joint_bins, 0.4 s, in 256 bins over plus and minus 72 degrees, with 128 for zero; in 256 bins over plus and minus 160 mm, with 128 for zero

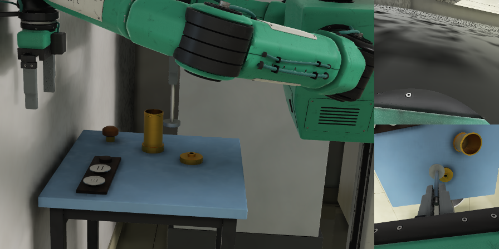R joints 96 22 -79 118 -79 99 -83, 419 -13 218, 0 0 -100, 2 -100 0, 9. L joints 109 50 -96 85 101 -99 35, 640 353 261, 0 0 -100, 0 -100 0, 110. Torso joints 543. Camera 335 1450 557, 3 -95 -30, -100 -4 4

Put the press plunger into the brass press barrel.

137 145 127 124 136 130 109 1 128 128 128 128 128 128 128 255 128
